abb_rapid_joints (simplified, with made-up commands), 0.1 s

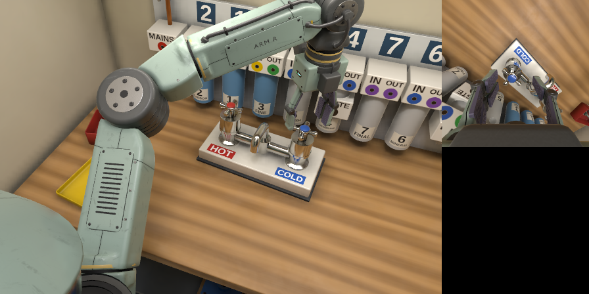R joints -22 119 81 71 -116 -106 85, 748 -178 192, 0 0 -100, -63 77 0, 67. Torso joints 584. Camera 154 -194 689, 65 23 -72, 34 -94 1
MoveAbsJ [-22.0,119.1,81.2,71.4,-115.8,-106.3,85.4], v10, fine, tool0;
g_MoveTo 67.2;
Set_torso [583.5];

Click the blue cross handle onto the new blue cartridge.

MoveAbsJ [-29.2,118.6,74.7,82.9,-117.8,-106.9,79.0], v500, fine, tool0;
g_MoveTo 90.0;
